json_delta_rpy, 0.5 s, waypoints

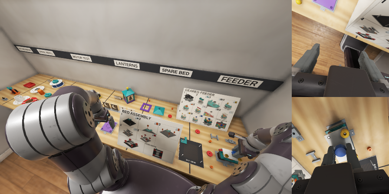R 377 -449 915, -1 -1 -100, -98 22 1, 28. L 236 348 1072, 1 1 -100, 21 -98 -1, 94. Base. Camera 20 24 1586, 69 22 -69, 30 -95 0

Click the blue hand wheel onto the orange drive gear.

{"right": {"position": {"x": -0.9, "y": 0.6, "z": -10.4}, "grip": 0.20}, "left": {"position": {"x": -0.1, "y": 0.0, "z": -0.1}}, "base": {"forward": 0.1, "left": -0.1, "turn_left": 0.0}}
